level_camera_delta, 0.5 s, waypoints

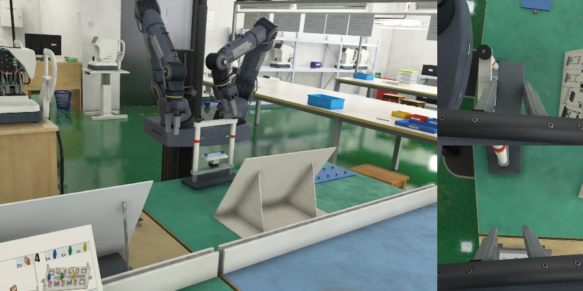R -152 377 1560, 0 100 0, 69 0 -72, 40. L 75 314 1710, 34 91 24, 60 -1 -80, 40. Base. Camera 1389, 2 26 96, 100 -7 0

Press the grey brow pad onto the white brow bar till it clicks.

R500500500 L441503516500492501460
